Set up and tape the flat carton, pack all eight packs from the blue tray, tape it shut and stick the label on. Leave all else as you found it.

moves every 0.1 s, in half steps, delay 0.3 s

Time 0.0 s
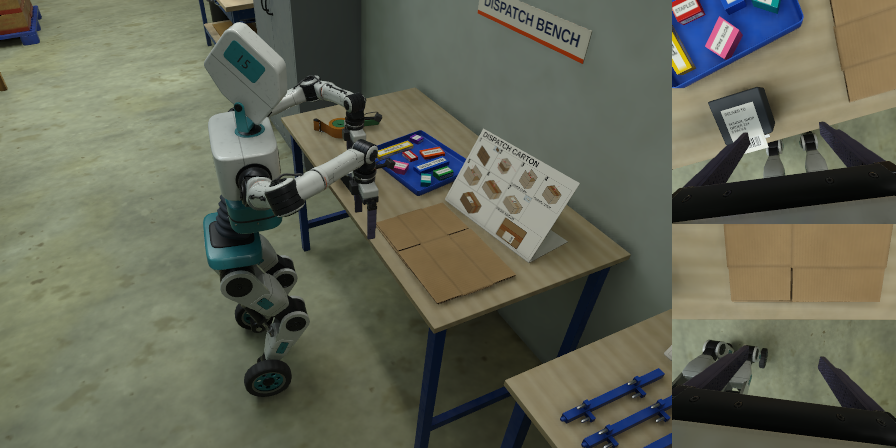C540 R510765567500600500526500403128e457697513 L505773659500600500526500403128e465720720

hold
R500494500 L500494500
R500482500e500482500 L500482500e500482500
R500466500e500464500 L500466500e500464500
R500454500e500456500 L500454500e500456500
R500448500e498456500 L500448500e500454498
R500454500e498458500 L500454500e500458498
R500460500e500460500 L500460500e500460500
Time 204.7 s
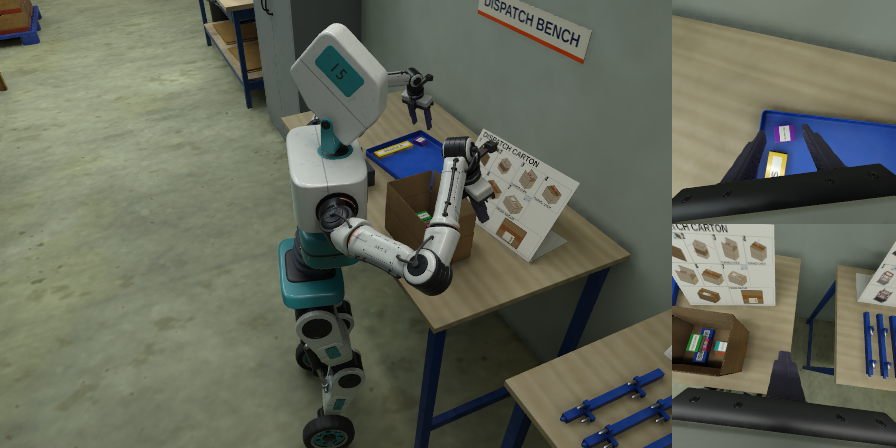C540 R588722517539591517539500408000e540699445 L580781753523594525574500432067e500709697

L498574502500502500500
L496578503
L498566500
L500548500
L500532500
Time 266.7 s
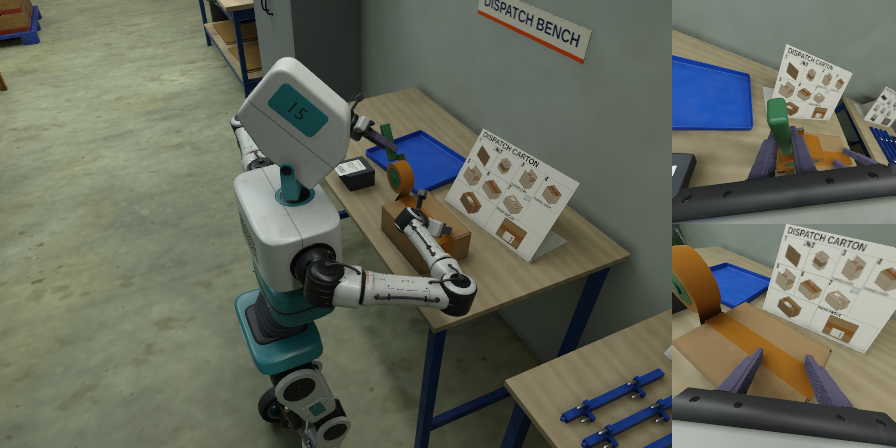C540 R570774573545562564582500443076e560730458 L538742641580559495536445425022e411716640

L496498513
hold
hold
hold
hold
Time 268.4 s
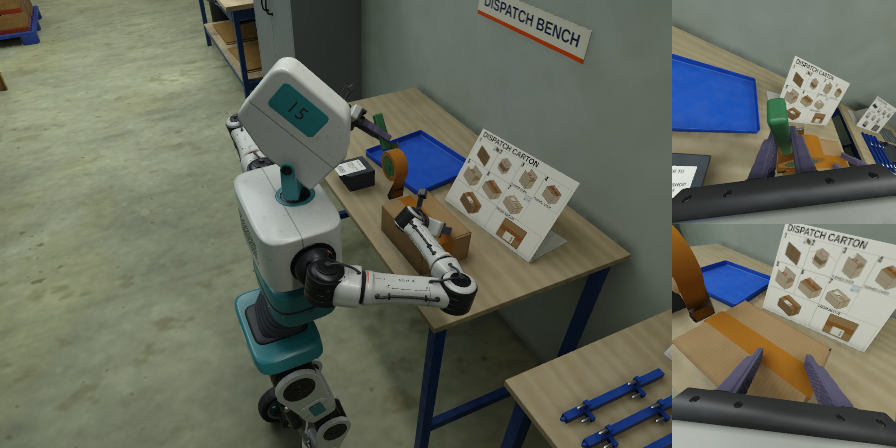C540 R570774572545564563582500442076e561729458 L534737653582556491534438429022e407716639

R507440394488512512500 L516396459
R512444387486512512500 L515396455495502495500e544474509
R512444385484512513500 L515396455495504495500e546470509
R510442385484512515500 L515396457495502495500e550462506
R510444385486512514500 L512414464495500497500
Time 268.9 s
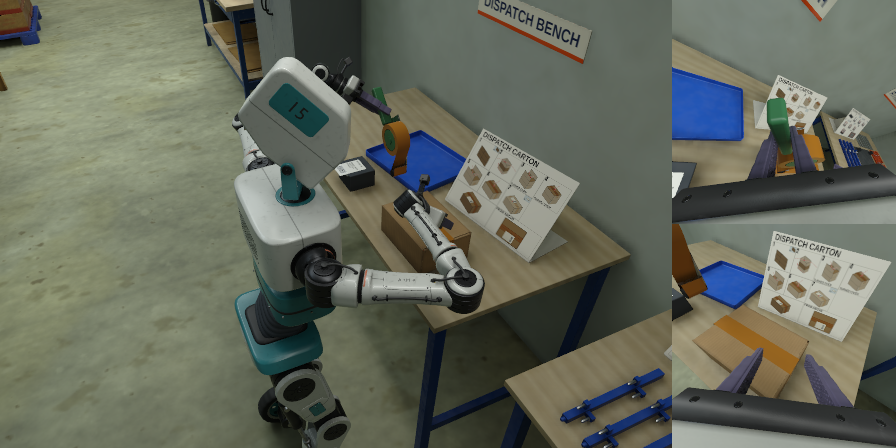C540 R567754555544570556578501438076e561715446 L534710649584552486531432434022e415713641

R512444383486512512500 L507452481
R512442383486512512500 L501486496497500496500
R510442387484512513500e466476441
R510442385484512513500e466476449
R510442383486514514500e467480457
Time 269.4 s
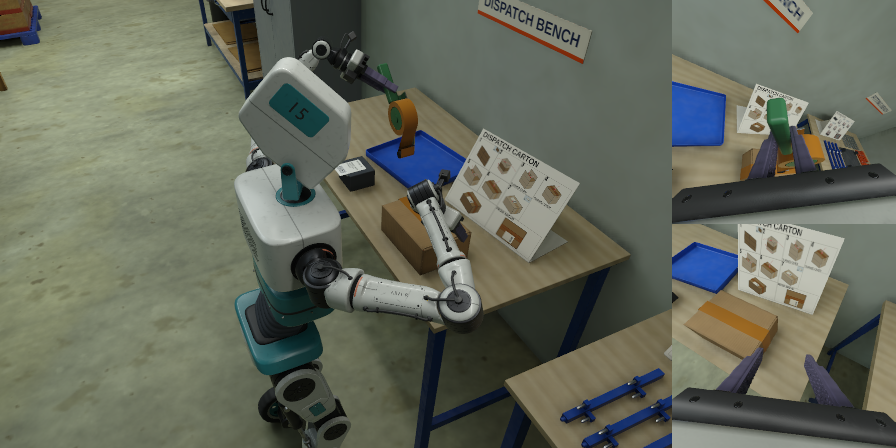C540 R570739523540581542571502429076e554706424 L538687640585550484529430435022e426705642

R509452401488512512500
R506474446
hold
hold
L500498498
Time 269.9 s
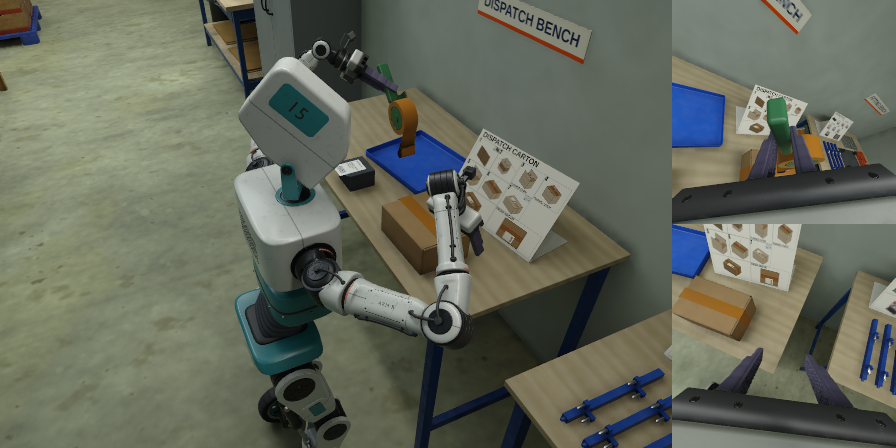C540 R573723494534590528563501422076e545701410 L537687640585549483528429435022e426705642

R500500498 B499500499
B499500495
B500500489
B501500482
B500500476
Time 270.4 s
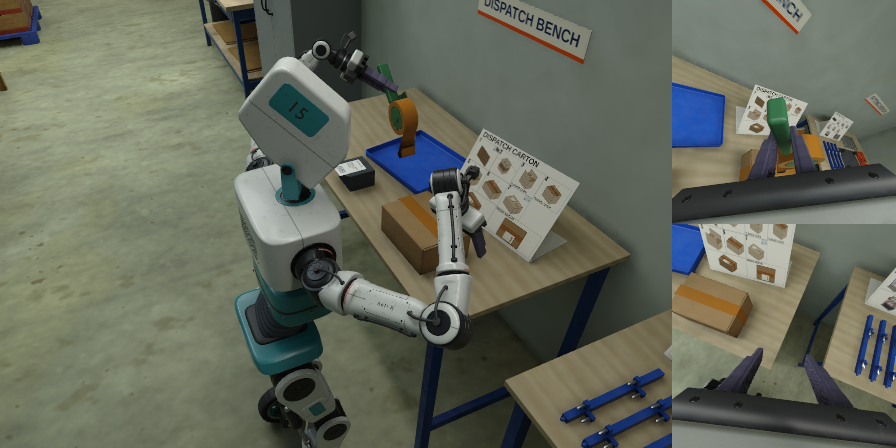C540 R573722492533590526562500422076e544701410 L538687640585549483528429435022e426705642

R500500498 L502498498 B500500470
B500500463
B500500457
R500502498 B500500452
L500496498 B500500447
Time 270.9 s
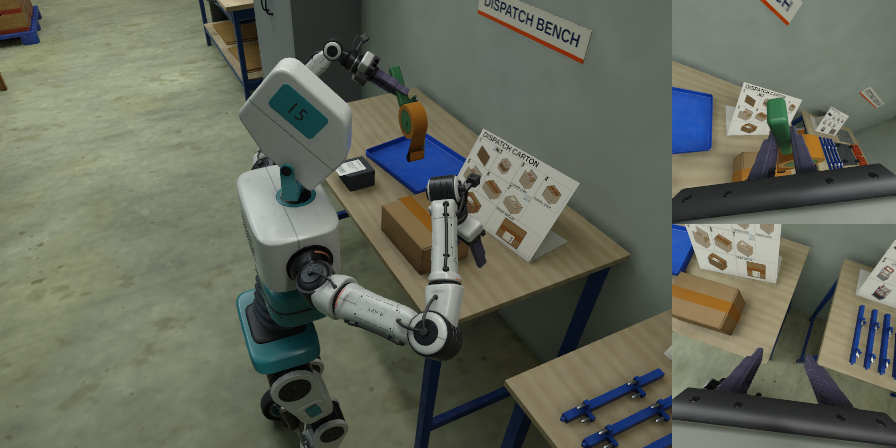C540 R572722482535590524556500417076e537701403 L547687632584549477523429433022e436705644

B500500442
R500500498 B500500438
L500498498 B500500433
L500498498498502498500 B500500429
B500500426
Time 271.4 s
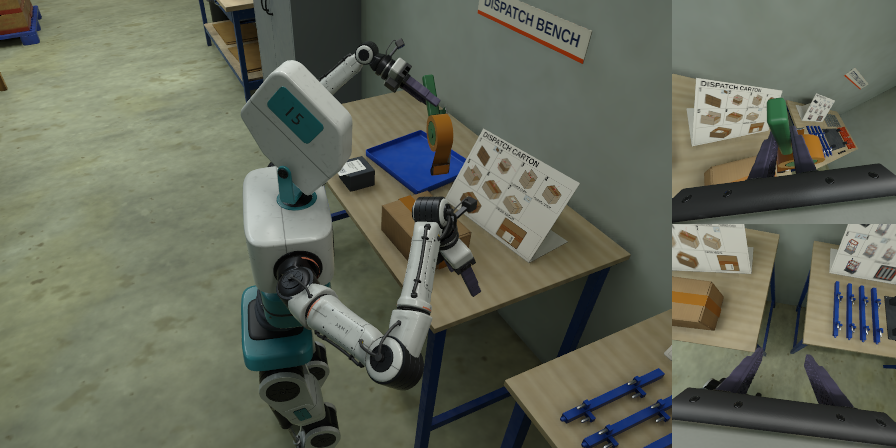C540 R564722459539590517539500408076e515701387 L570687611578549461510429430022e463705643

B500500424
B500500422
B500500420
L498496498 B500500418
B500500417
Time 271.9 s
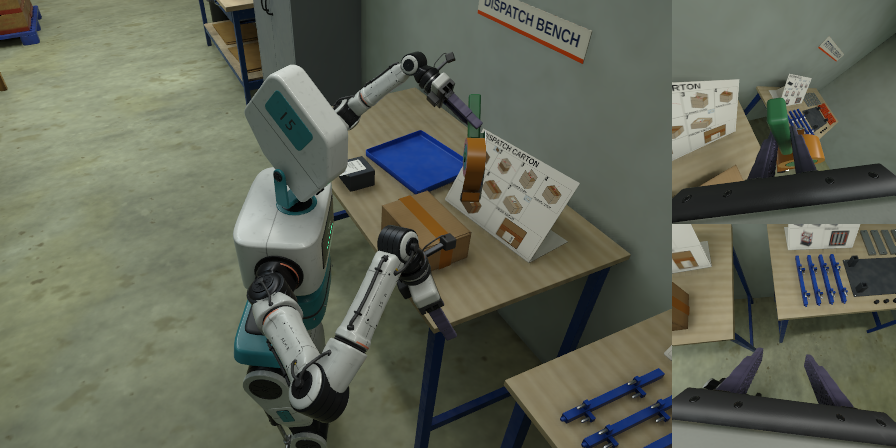C540 R547722428542590505512500401076e480701374 L594687573564549441489429430022e500705634

B500500417
B500500417
R498500500500502502500 B500500418
B500500420
R498498500500500500500 B500500422
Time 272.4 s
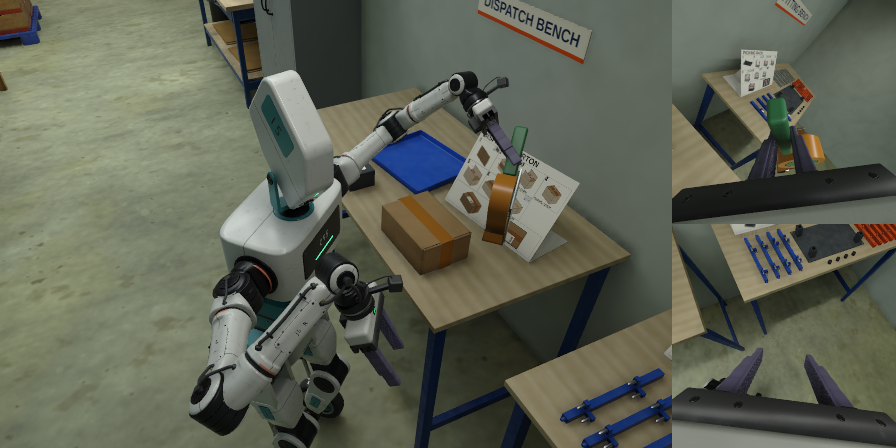C540 R518722401542590492480500402076e437701370 L608687524542549424468429437022e538705611

B500500423
R500500500 B500500426
B500500430
B500500434
B500500438
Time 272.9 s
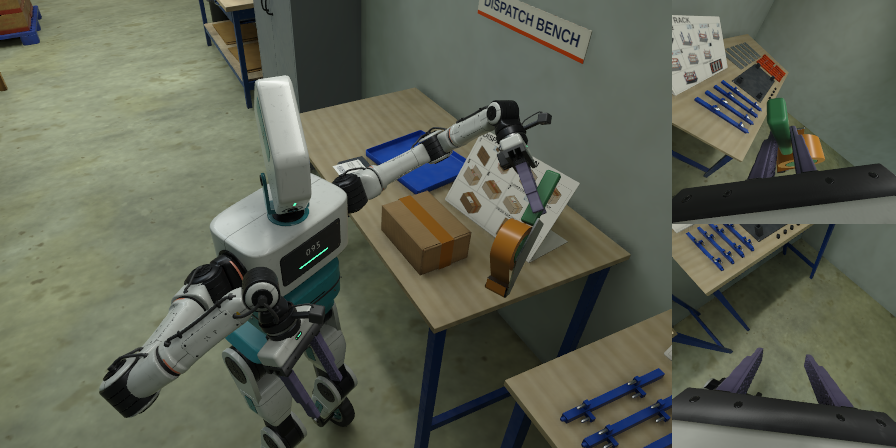C540 R482722385537591479451500413076e396701380 L606687474517549415450429450022e566705579

L500498502498500500500 B500500442
L501498504 B500500447
B500500452
B500500458
B500500464
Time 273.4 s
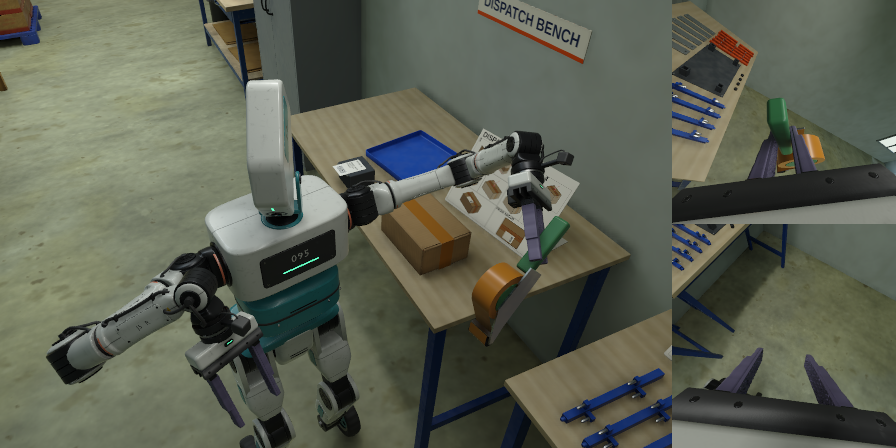C540 R451722380531591471431500428076e366701397 L593687436495549413439430464022e580705547

R502500502 B500500470
L500496502 B500500476
L500496502499498504500 B500500482
R500498500 L501496504 B500500489
hold
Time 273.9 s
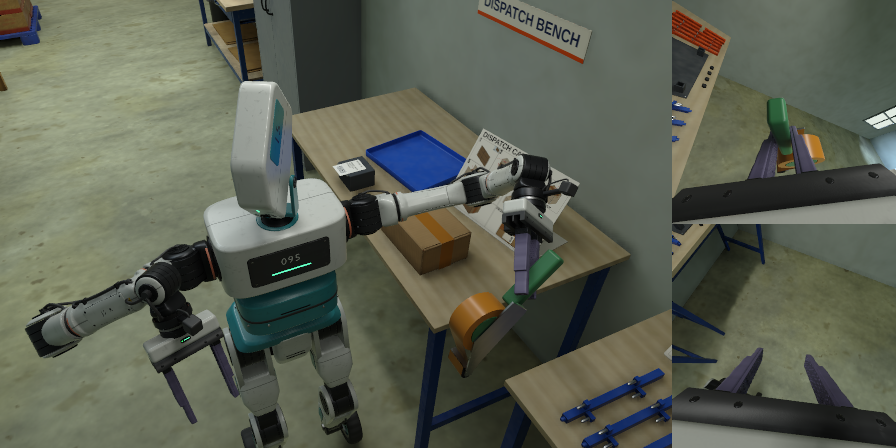C540 R432722381526591466420500440076e351701411 L580687414482549415434430474022e585705527

B498500499
B494500500
B490500500
R498500502 B486500500
B482500500
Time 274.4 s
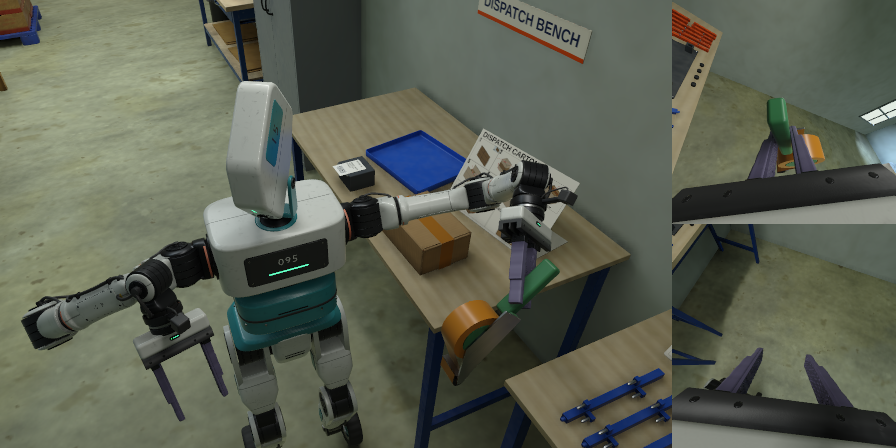C540 R427722382524591465418500443076e347701415 L577687410479549415434429476022e586705522

B477500500
B473500499
B469500499
B466500500
B462500500
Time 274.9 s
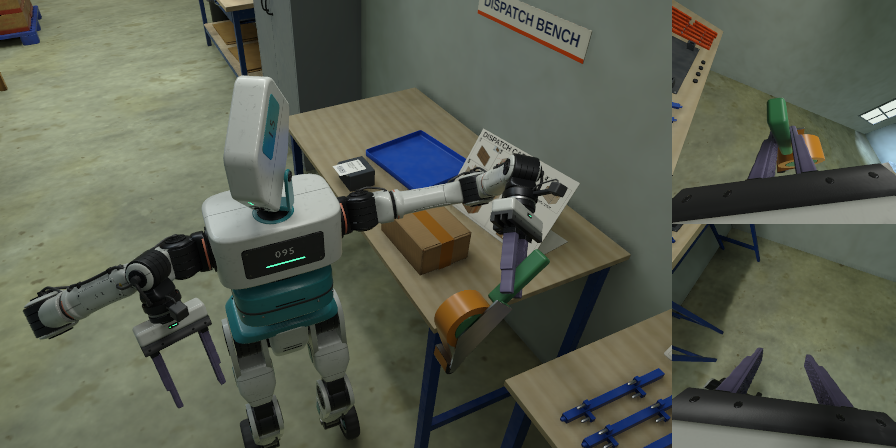C540 R424723390524591466418500443076e344701423 L574687418479549416434429475022e583705530

B459500500
B455500500
B451500500
B448500499
B446500499
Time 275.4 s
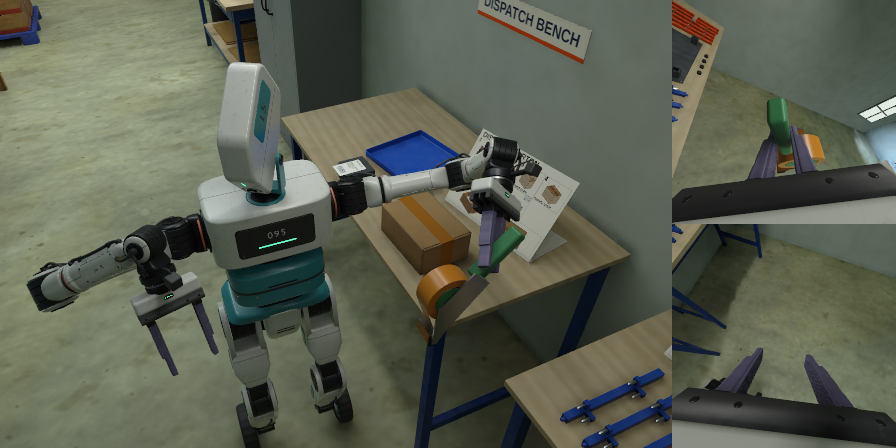C540 R417723409524591465418500443076e337701442 L567687437479549416434429476022e576705548

B443500500
B440500500
B437500500
B435500500
B434500499
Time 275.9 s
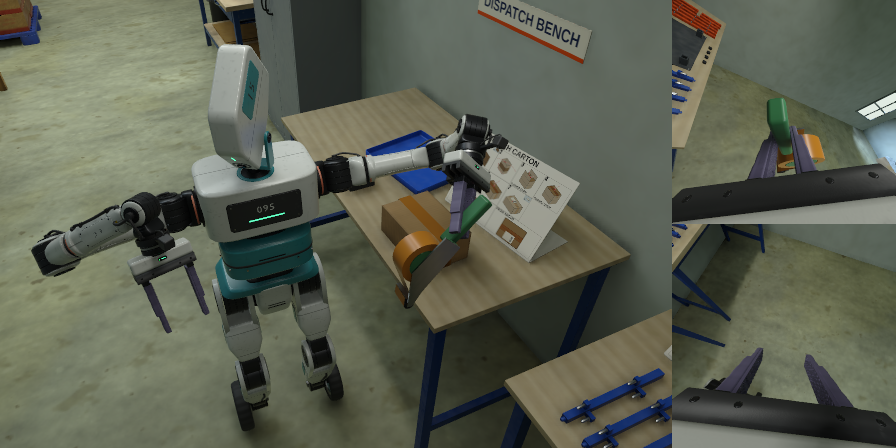C540 R407723436524591465418500443076e327701470 L557687464478549416434429476022e565705576

B432500499
B430500500
B429500500
B428500499
B427500499
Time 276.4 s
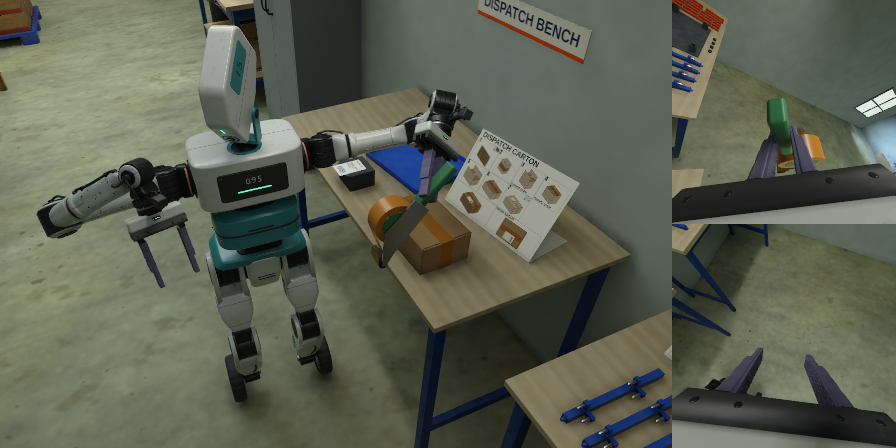C540 R394723471524591465418500443076e314701504 L544687498478549416434429476022e553705610

B426500500
B426500500
B426500500
B426500499
B427500499
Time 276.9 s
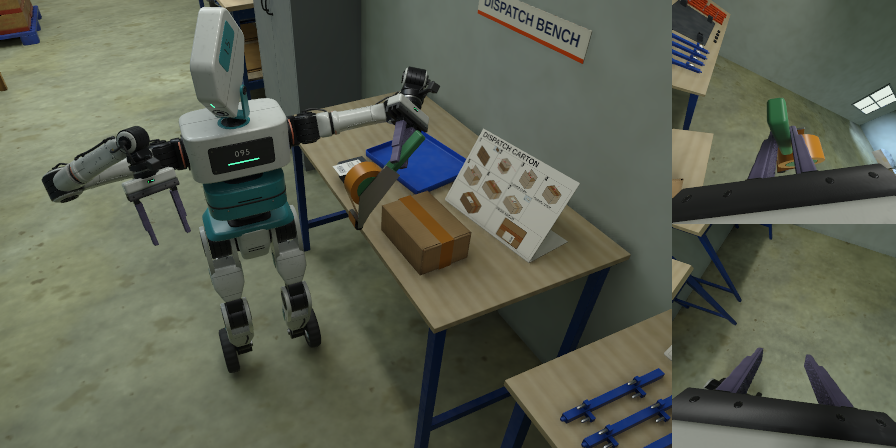C540 R380723509524591465418500443076e300701542 L530687536478549416434429476022e539705648

B428500500
B428500500
B429500500
B431500499
B432500499
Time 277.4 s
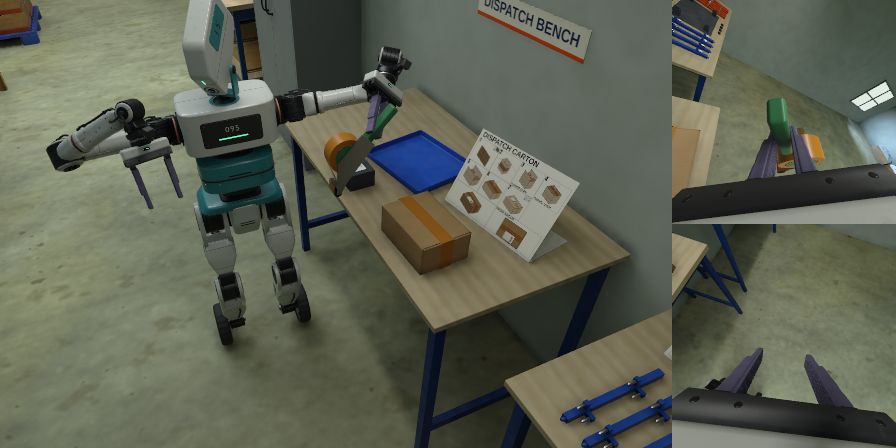C540 R365722547524591465418500443076e286701581 L515687574478549416434429476022e525705686

B434500500
B436500500
B439500500
B441500499
B444500499
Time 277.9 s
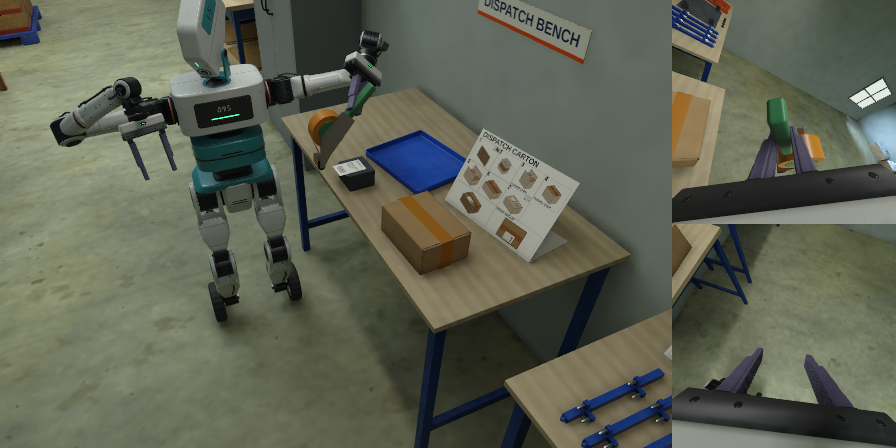C540 R352722584524591465418500443076e272701617 L502687610478549416434429476022e512705722

B446500500
B449500500
B453500500
B457500500
B460500500
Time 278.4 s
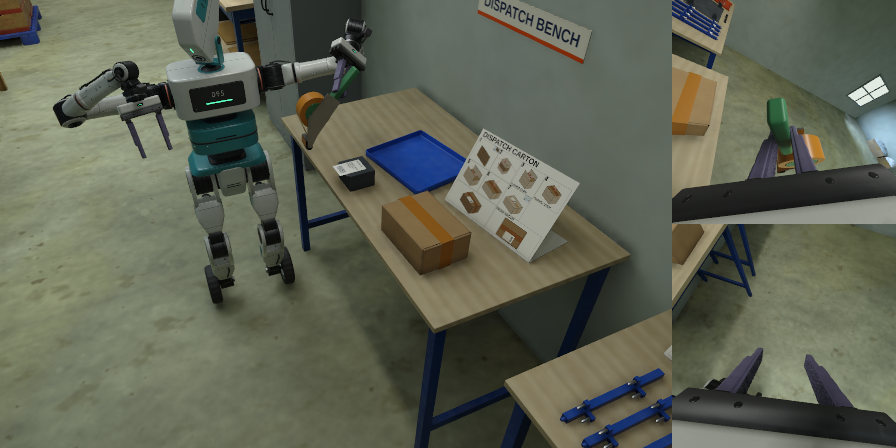C540 R341722614524591465417500444076e261701648 L491687640478549416434429476022e501705752

B463500499
B467500499
B471500500
B475500500
B479500500
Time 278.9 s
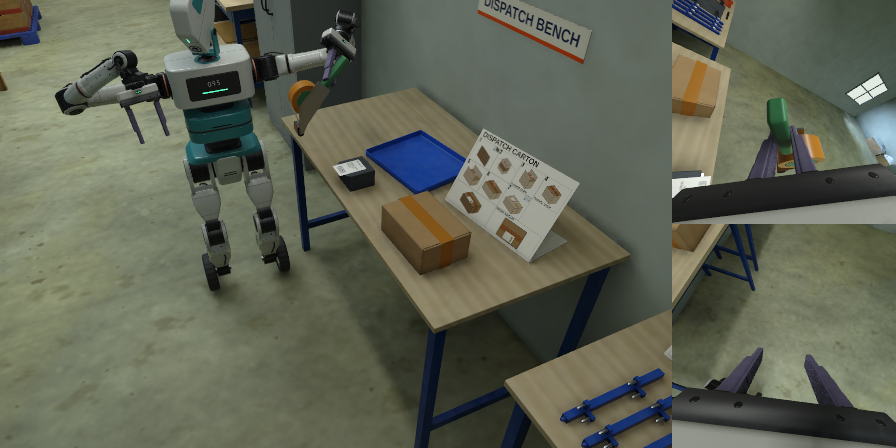C540 R333722637524591465417500444076e253701670 L483687663478549416434429476022e493705774

B483500500
B487500500
B491500500
hold
B499500504
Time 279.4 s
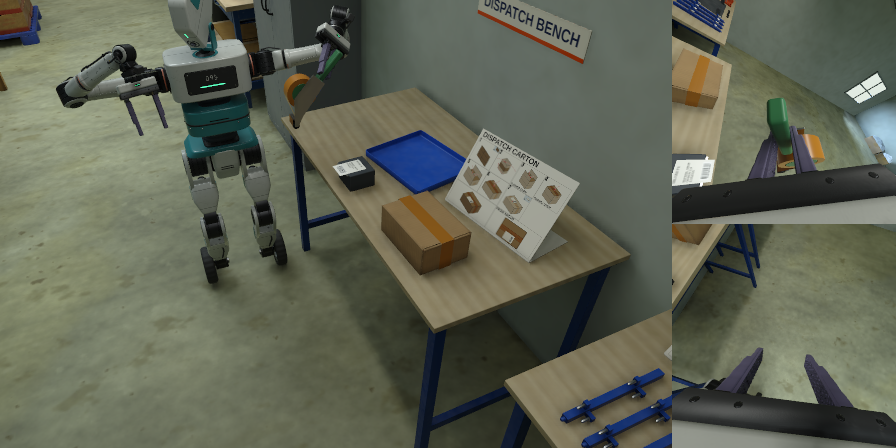C540 R328722649524591465417500444076e249701683 L478687675478549416433429476022e488705787

B500500514
B500500528
R502498502500498500500 B500500541
L503498504 B500500552
R502500502 L503498504 B500500561
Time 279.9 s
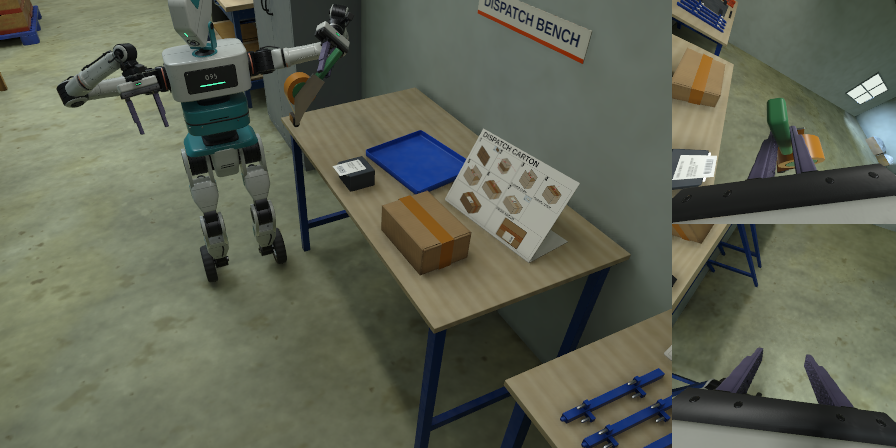C540 R329723651525591466418500442076e249701683 L479687679479549415434429475022e487705791

B500500568
B500500572
B500500572
R500500500 B500500570
B500500566
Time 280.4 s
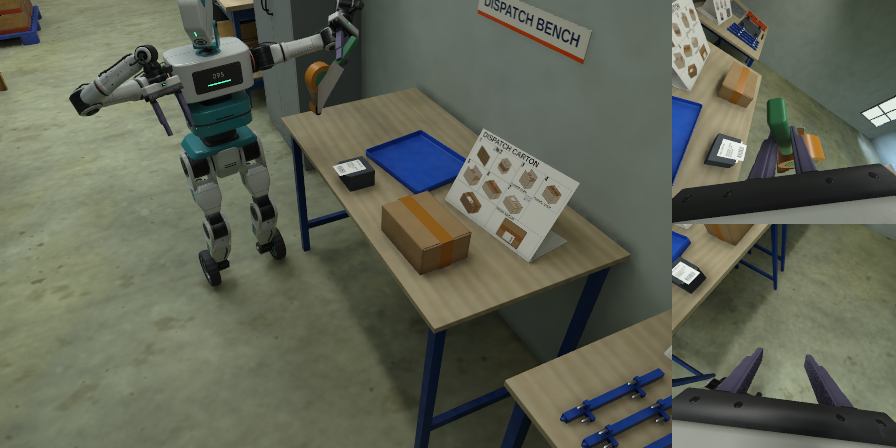C540 R356722649531591472433500426076e271701664 L496687709497549413441429462022e481706820

B500500559
B500500549
B500500538
R498500498 L497496496500500502500 B500500525
B500500511
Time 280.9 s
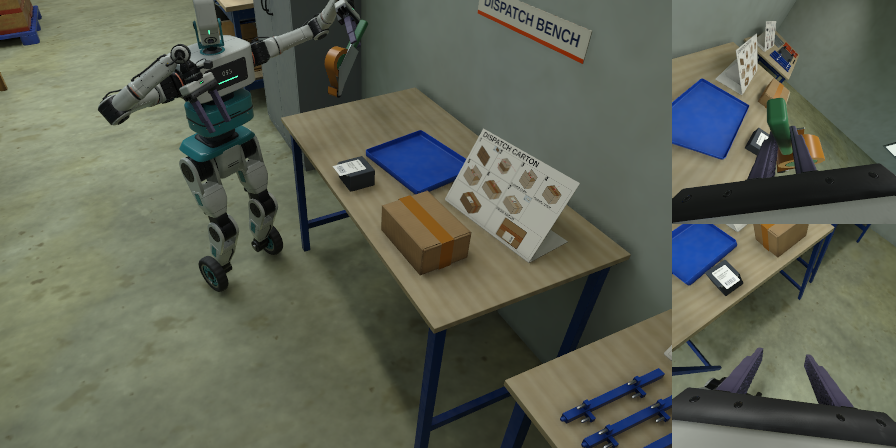C540 R389722655537591481454500411076e302701647 L509687749520549415452429448022e465706852

R495500497 L497496494 B506500502
L497498496 B517500499
B532500499
B544500500
R506502497 B553500500
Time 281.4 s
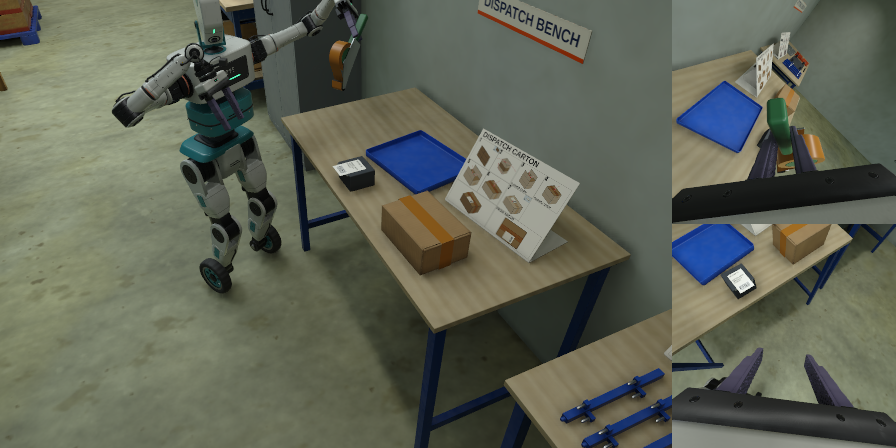C540 R398722658539591484462500408076e313701643 L510687761527550417457430444022e459705860

B557500500
L500496500496500501500 B558500500
B555500500
B548500500
B538500500
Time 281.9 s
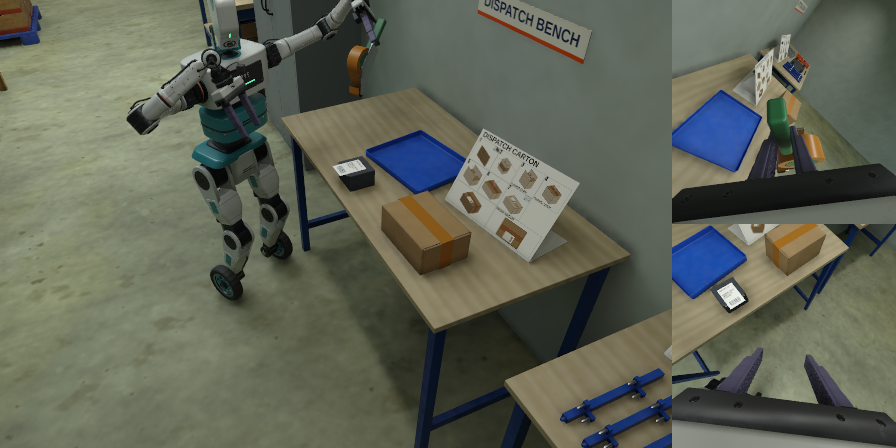C540 R418722643539591484462500408076e332701628 L530687746526550417457430444022e478705845

B525500500
B511500500
hold
hold
hold
